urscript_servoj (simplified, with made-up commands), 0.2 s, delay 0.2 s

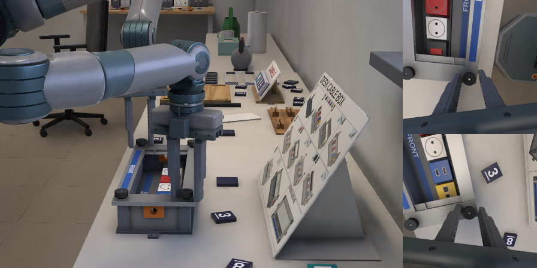R joints 88 50 -89 101 -92 90 -18, 615 -305 83, 0 0 -100, 94 -35 0, 37. L joints 112 16 -118 117 -80 62 18, 485 29 83, 0 0 -100, -97 -24 0, 38. Torso joints 599. Base. Camera 672 -1435 533, -3 96 -28, 100 3 0
right: servoj([1.5416, 0.8664, -1.5530, 1.7584, -1.5986, 1.5672, -0.3228])
right: rq_move(181)
left: servoj([1.9521, 0.2821, -2.0579, 2.0470, -1.3947, 1.0863, 0.3069])
left: rq_move(179)
set_torso([0.599])
set_base([0.000, 0.000, 0.0000])

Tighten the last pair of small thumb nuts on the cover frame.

right: servoj([1.5388, 0.8639, -1.5491, 1.7560, -1.5964, 1.5746, -1.4032])
left: servoj([2.0213, 0.2457, -2.1428, 2.0490, -1.3534, 0.9920, 1.3673])
left: rq_move(181)
set_base([0.000, 0.000, 0.0001])
